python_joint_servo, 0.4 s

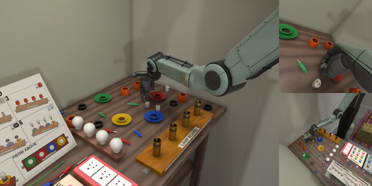R joints 40 31 55 -16 -51 28, 599 -468 877, 0 0 -100, 48 -88 0, 16, tips 19 38 149, 31 72 150, 8 74 150, -13 49 80. Torso joints 787. Base. Camera 304 496 1447, 28 -83 -48, -94 -33 1
arm.servo_j([0.696, 0.536, 0.954, -0.283, -0.896, 0.481])
arm.gripper.move(0.016)
arm.move_thumb(0.019, 0.038, 0.149)
arm.move_index(0.031, 0.072, 0.150)
arm.move_middle(0.008, 0.074, 0.150)
arm.move_ring(-0.013, 0.049, 0.080)
torso.move(0.787)
base.move(0.000, 0.000, 0.000)

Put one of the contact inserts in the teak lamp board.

arm.servo_j([0.695, 0.525, 0.999, -0.276, -0.929, 0.470])
arm.gripper.move(0.001)
arm.move_thumb(0.020, 0.050, 0.146)
arm.move_index(0.030, 0.070, 0.149)
arm.move_middle(0.008, 0.070, 0.148)
arm.move_ring(-0.013, 0.049, 0.075)
